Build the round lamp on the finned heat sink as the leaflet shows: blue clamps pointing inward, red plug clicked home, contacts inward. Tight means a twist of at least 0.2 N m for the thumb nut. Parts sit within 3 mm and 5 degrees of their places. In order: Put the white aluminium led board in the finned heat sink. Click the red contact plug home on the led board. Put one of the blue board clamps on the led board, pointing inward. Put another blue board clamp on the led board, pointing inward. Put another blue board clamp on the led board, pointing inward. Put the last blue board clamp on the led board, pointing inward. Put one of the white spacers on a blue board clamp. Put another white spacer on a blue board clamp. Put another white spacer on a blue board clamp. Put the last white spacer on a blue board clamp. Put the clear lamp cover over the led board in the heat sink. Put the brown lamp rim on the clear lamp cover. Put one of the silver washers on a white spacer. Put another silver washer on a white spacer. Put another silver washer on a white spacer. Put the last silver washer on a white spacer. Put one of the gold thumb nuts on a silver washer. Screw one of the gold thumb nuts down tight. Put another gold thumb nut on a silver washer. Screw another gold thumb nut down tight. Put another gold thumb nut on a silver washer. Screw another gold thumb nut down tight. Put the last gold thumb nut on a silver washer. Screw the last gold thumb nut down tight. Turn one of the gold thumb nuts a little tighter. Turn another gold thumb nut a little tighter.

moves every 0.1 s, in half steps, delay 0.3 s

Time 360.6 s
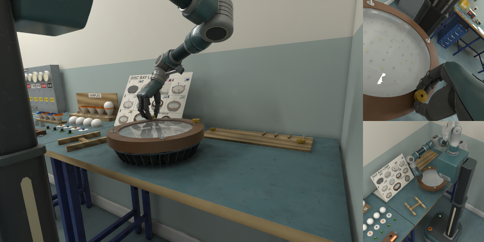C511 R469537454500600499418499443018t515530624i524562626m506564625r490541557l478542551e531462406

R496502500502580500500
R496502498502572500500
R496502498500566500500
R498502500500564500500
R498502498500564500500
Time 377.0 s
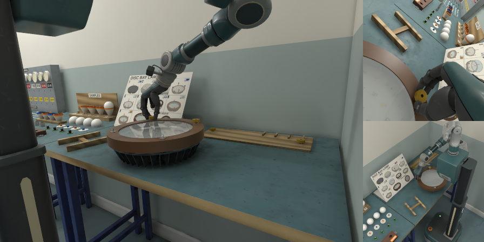C511 R469537453499600499424500565018t514531624i524564625m506563625r490543556l478542551e541460383

R496500500500556498500
R496500500500554498500
R496500500500552500500
R496500500500552500500
R496500500500556498500e470544504
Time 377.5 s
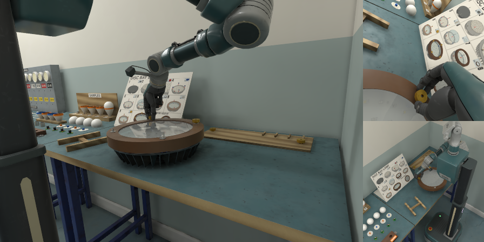C511 R468537453499600499467500594018t514531624i524563625m506563625r490543556l478542551e535474374

R496502500498560498500
R496500500498564498500
R496500500498568500500
R496500500498570500500
R496500500498570498500t504512497m500496499e440548530
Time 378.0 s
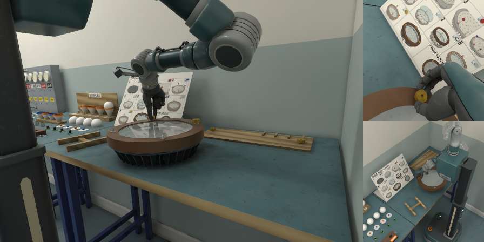C511 R468537454498600500518500598018t514531624i524564625m506564625r490543556l478542551e526487375

R496500500498568498500
R496500500498562498500
R496500500498538498500
hold
hold
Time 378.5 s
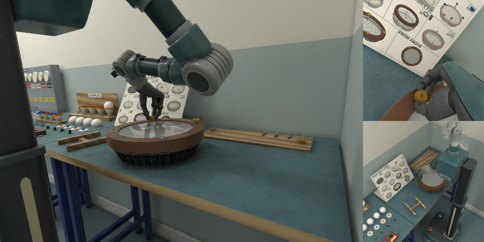C511 R468537454498600500572501569018t514531624i524564625m506564625r490543556l478542551e510500381

Rt503508498i499496499m500496499
Rt501503500i500499500m500499500
Rt500499500i500501500m500501500
Rt500499500i500501500m500501500
Rt500498500i500502500m500502500
Rt500498500i500502500m500503500
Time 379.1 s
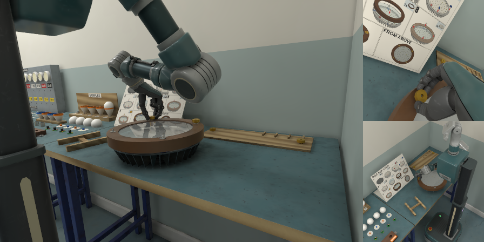C511 R468537454499600500579501561021t513530624i524565625m506565626r490543556l478542551e508501382

Rt500494500i500506500m500506500r500499501l500499501
R498498498500502500500t501493500m500506500r500499502
R498484498m500504500r500498506l500499504
R498464500500500500500r500499504l501498506
R498448502t501499500r500497505e509490523
R504442498500502500500r500498504l500500503
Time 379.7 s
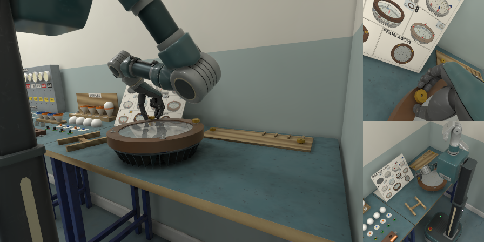C511 R468535454499600500580501560034t514523624i524571625m506572626r490542558l478541552e508501382

R537458490500508500500l500500502
R571482480498516500500
R600504472498522500500r500501501e548474441
R614518471500524500500r500501501l501500501e553468429
R620522471500526498500r500501501e547466427
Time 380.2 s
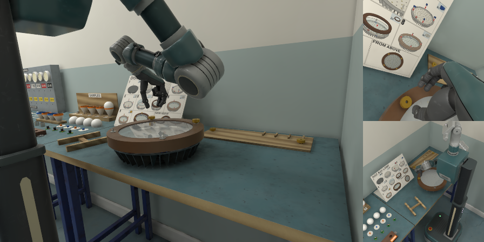C511 R476525452499600500583501556035t515522624i524572625m506572626r490539564l478540558e513498382

R618524471500526498500r500501501e540464430
R618524471500526498500l500499501
R618524469500526500500
R618522469500526500500
R618522469500526498500e523464457
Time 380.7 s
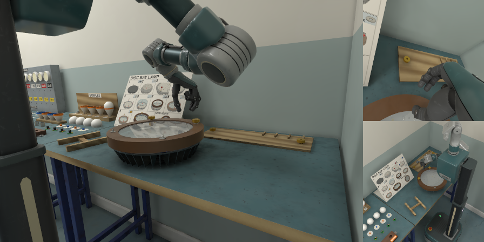C511 R509531445499600499594501534035t515522624i524572626m506572626r490540566l479539559e525489364

R618524471500526498500e520466467
R618522471500526498500e518470473
R618522469500526500500
R618522469500526500500
R618522469500526498500
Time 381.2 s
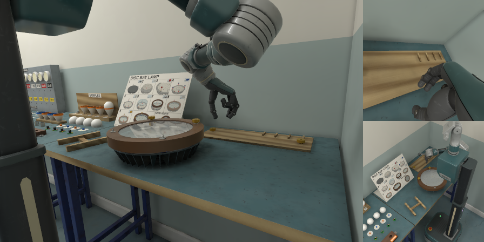C511 R541538437499600499599501511035t515522624i524572625m506572626r490540566l479539560e531480353

R618520471500526498500
R618522471500526498500
R616522471498526498500e508496529
R606520473498524498500
R594516476500520498500
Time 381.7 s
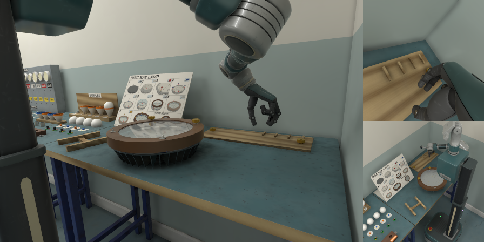C511 R574544429498600499599501486035t515522624i524572625m506572626r490540566l479539560e532478353

R569512482500516498500
R547508487500512498500
R520504495
R504498498
hold
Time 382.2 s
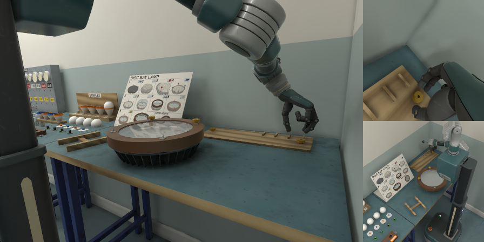C511 R597549424498600499595501469035t515522624i524572626m506572626r490540566l479539560e533478362

hold
R495512492
R493524484
R493530484
R495528488
R494526494
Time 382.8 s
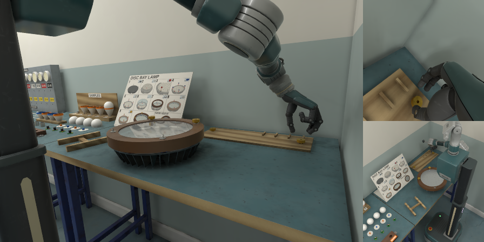C511 R598551422499600499595501469035t515522624i524572626m506572626r490540566l479539560e533479361

R494522498
R496514500
hold
hold
R496506500t500503500i500497500m500497500
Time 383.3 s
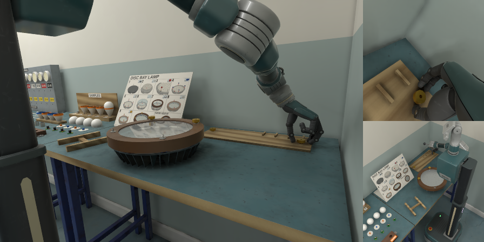C511 R598557420499600499595500469035t515522624i524571625m506572625r490540566l479539560e532481362

R496502500t500505500i500495500m500495500
R496500500498500500500
Rt501506500i500494500m500495500
Rt501506500i500495500m500495500
Ri500495500m500495500
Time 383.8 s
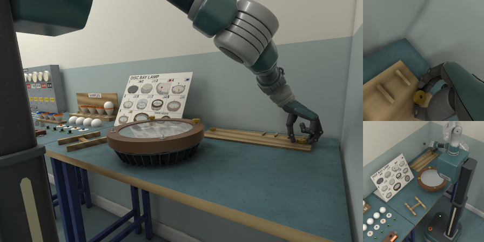C511 R598557420499600499595500469030t514523625i524568625m506568625r490540566l479539560e532481362

Rt501506500i500494500m500495500
Rt501507500i500494500m500495500
Rt501502500i500499500m500494500
R496500498t501506498i499498499m500498499l500500499
R494490498500496500500t501511497i499496498m500497498r500500498l500501498
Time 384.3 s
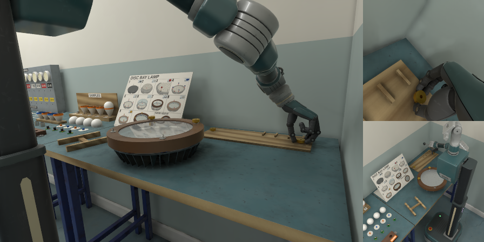C511 R597557421499600498595500469020t514526625i524561626m506562626r490540566l479539560e532481362

R488476499500488500500t501516496i499493498m500496497r500500497l501500497
R470470500500466500500t501514496l501501497e511474451
R448474503500444500500r500500497e511462429
R434474502500426500500r500500497l501501498
R426472503502416500500m500494497l500500498
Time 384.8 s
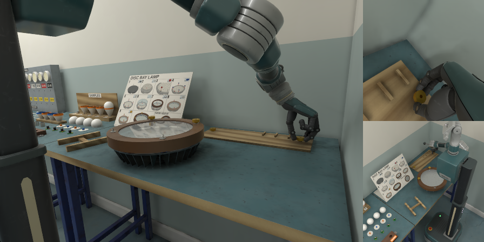C511 R595554421499600498598501480018t515528625i525561626m506561625r490540563l479539557e533478356

R424472505502412502500i498492497r500500497l500500498
R422474505500412502500
R422472505502412502500r500501497l500501498
R424474503502412502500
R432474504502420500500
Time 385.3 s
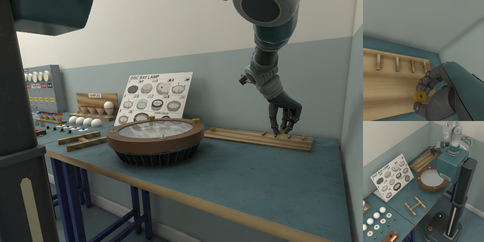C511 R576547421499600498585502552018t515528624i524561626m506561625r490540559l479540554e535463336

R438476504502426500500i499493498m500495498r499501498l500501498e512446493
R442478504502432502500e514450503
R448478503502438502500e510466505
R448480503500442500500
R446480503500440500500
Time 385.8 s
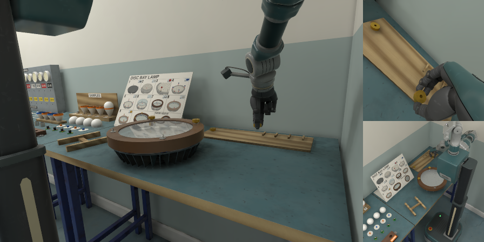C511 R558541422499600498529502596018t515528624i524561626m507561625r490542556l478542551e538448331

R440478504502432502500
R433476508502424502500
R425474507500418502500
R421472507500414500500
R421472507502412500500
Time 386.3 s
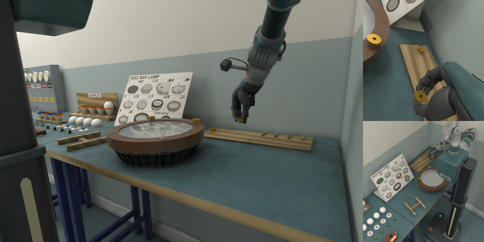C511 R543536422499600499470501595018t515528624i525561626m507561625r490542556l478542551e539446332

R422472505500410502500
R422472505500410502500e511528551
R424474505500412500500e510528557
R424474503500412500500e510526565
R422474503498412500500e507530573
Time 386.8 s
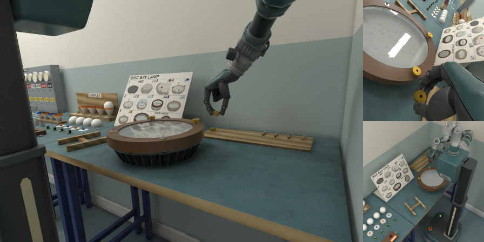C511 R523529424499600499410499544018t515528624i525561626m507561625r490542556l478542551e541453341

R422472505500412500500
R422474505500412500500
R424474505500412500500
R428482503498418500500
R444504502498438498500
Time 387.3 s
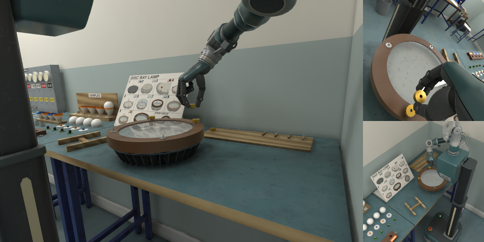C511 R503521425498600500407498464018t515528624i525561626m507561625r490542556l478542551e542460360

R462524502500458500500
R480536499500478500500
R492538498
R496524498500500500500
hold
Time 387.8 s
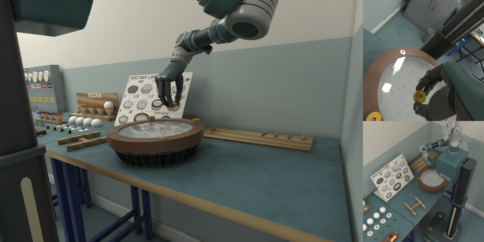C511 R491524425499600499437498423018t515528624i525561626m507561625r490542556l478542551e539467376

hold
hold
B496501504
B486502516
B472504533
B458505550
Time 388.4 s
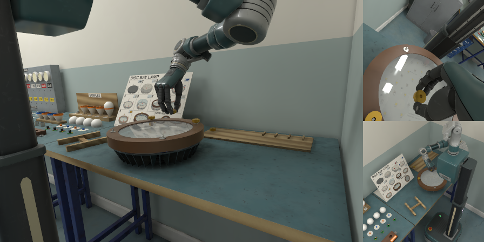C511 R490527425498600499437498422018t515528624i525561626m507561625r490542556l478542551e538469376

B447506561
B442506567
B442506567
R502500502 B447506562
B455505553
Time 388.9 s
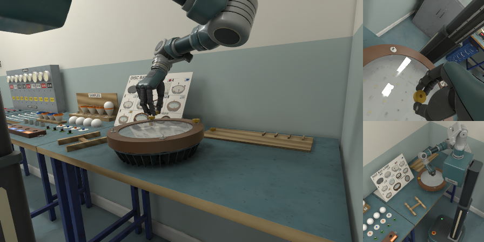C511 R469527420499600499450498413018t515528624i525561626m507561625r490542556l478542551e522468380

B467504540
B481502524
hold
hold
hold
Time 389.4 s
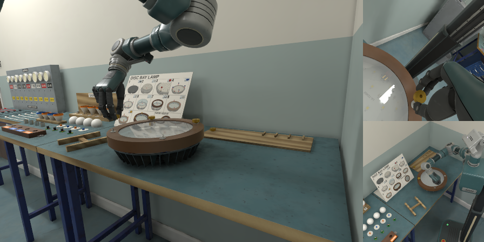C511 R445527409499600499468498405018t515528624i525561626m507561625r490542556l478542551e506468381

hold
hold
hold
hold
hold
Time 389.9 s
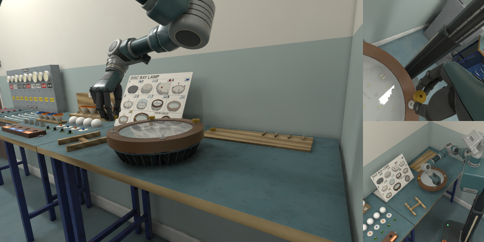C511 R445527410499600498469498405018t515528624i525561626m507561625r490542556l478542551e507468381

hold
R488500497500498500500
R482502495502498500500
R486500497
hold
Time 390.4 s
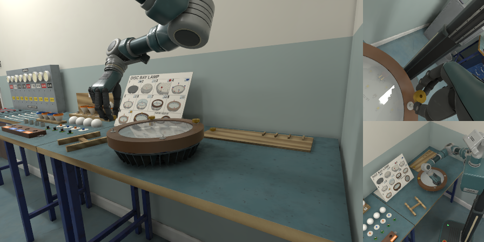C511 R444527410499600498469498405018t515528624i525561626m507561625r490542556l478542551e506469381

R496498498
hold
R498502500
R500512504500498498500
R501524508500498496500
R501528512
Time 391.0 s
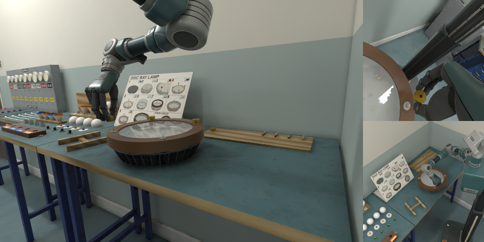C511 R442527409499600499469499405018t515528624i525561626m507561625r490542556l478542551e506469382

R499526510500500498500
R500522506
R498518502500500498500
R498510498
Rt501512497r500501500
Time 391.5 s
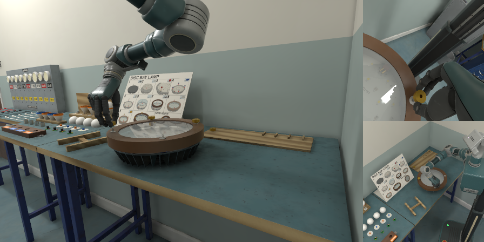C511 R443533412501600499470499405018t515528624i525561626m507561625r490542556l478542551e503472383

Ri498492497m499496498
hold
hold
hold
R498498500
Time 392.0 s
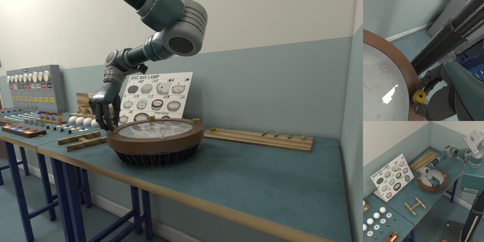C511 R443535412501600499470499405018t515528624i524561625m506561625r490542556l478542551e503472383

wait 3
R498500500
R500502502500502500500
R502502502500512500500
R502502502500528500500
R502502502502562500500
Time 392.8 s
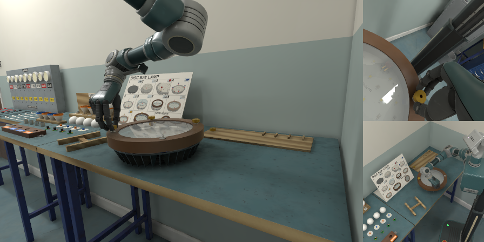C511 R443535412501600499470499405018t515528624i524561625m506561625r490543556l478542551e503472383

R502502502502594500500
R502500500502608500500
R500500500502610500500e544474411
R500502500502606502500
R500502500502598502500
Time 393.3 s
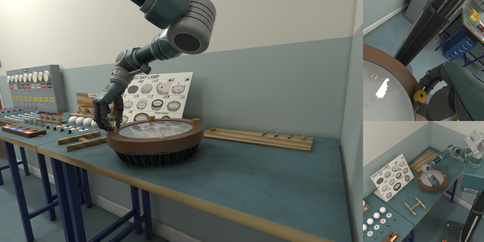C511 R444536412501600498426499432018t514529624i524562625m506562625r490543556l478542551e510471370

R500500500502588500500
R500500500502578500500
R500500500500570500500
R500500500500564500500
R498502500502562498500
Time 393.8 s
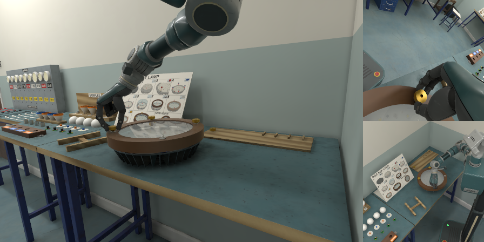C511 R443536412499600499401500515018t514529624i524562625m506562625r490543556l478542551e517464351

R498500500502562498500
R498500500500560500500
R498500500500560500500
R498500500500560500500
R498500500500560500500
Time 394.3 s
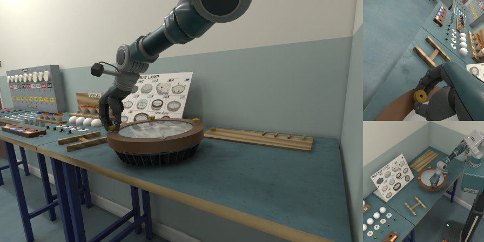C511 R443536412499600499430500571018t514529624i524562625m506562625r490543556l478542551e518464342

R498500500500564498500
R496500500500568498500
R496500500500572498500e455570485
R496500500500578500500
R496500500500584500500
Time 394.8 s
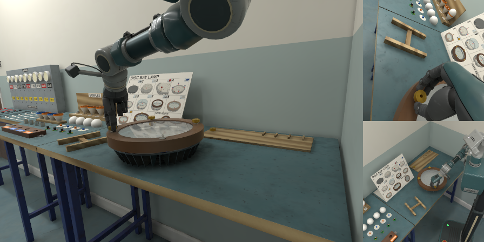C511 R443536412499600499474501597018t514528624i524561625m506562625r490543556l478542551e511476335

R496500500498588498500
R496500500498586498500e401588516
R496500500498584498500
R496500500498582498500
R494500500498576498500
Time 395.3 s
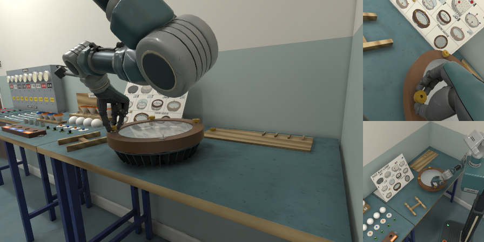C511 R443536412498600499548502588018t514528624i524561625m506562625r490543556l478542551e490499335

R494500500498548500500t504512497m500495499
hold
hold
R494500500500494498500t503509498i499494498m500496498e493502492
R494500498500484500500t500503499i500498499m500499499e495500478
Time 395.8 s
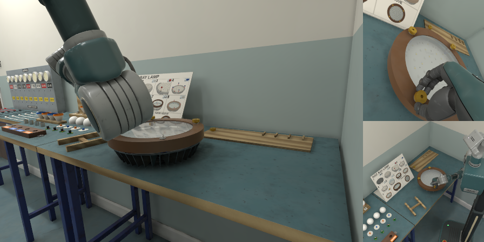C511 R443536413498600499589502545018t514529624i524561625m506562625r490543556l478542551e471510339

R494500498500448500500t499500500i500501500m500501500
R496500500500408500500t499498500i500501500m500501500
R498500500502388500500t499498500i500501500m500502500
R498498500502384502500t500497500i500501500m500503500
R496498498500386502500t500495500i500507500m500507500r500499501l500499501
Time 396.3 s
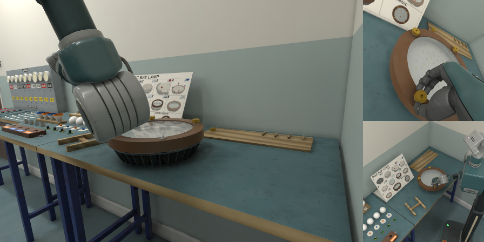C511 R443536412499600498575502567020t514528624i525563625m506564625r490543556l478542551e480505333

R496498500502390502500t501497500i499507500r500497503
R498498500502400502500i499505500r500498506l501498505
R500498500500410502500m500501500r500499504l501499504
R500498502500420502500r500500503
R500498502502430502500r500500502l501499503
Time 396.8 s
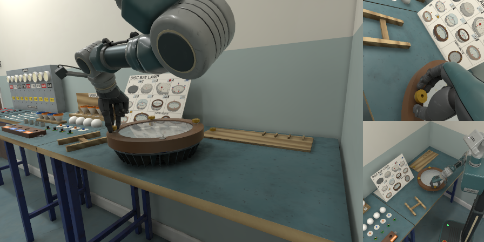C511 R443536412500600499481501598032t514523624i524570625m506570625r490540558l478541552e510477334

R500498502502434502500r500500502
R500498502502436502500r500500502l500499503
R498498502500436502500r500500502
R498500500500432500500r500500502
R496500500500422500500r500500502
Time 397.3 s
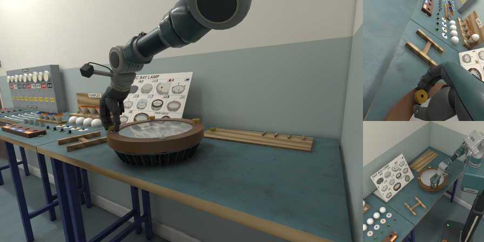C511 R443536412500600499423500564032t514523624i524570625m506571625r490540563l479539558e518464343

R496498498500412500500
R496498500500400500500
R496498500500390500500
R496498500500384500500
R496498498500384500500e460518594
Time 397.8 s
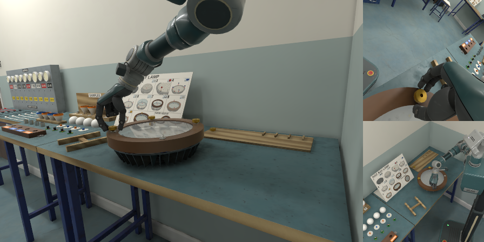C511 R444536412500600499400500497032t514523624i524570625m506571625r490540566l478539559e515468357

R496500498500384500500e460504596
R496498498500384498500
R498498500502386498500e457496579
R496500500502386498500e463466586
R496500500502384498500e466434596
